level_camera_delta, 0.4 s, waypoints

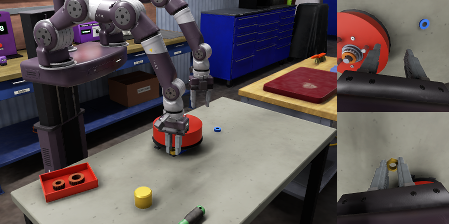R 15 563 972, 0 100 0, -92 0 39, 22. L 132 506 1258, 0 100 0, 99 0 15, 52. Base. Camera 668, 0 40 92, 100 1 0

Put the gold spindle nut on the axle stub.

R506467566501428501478 L560556542500488499500 B500500500
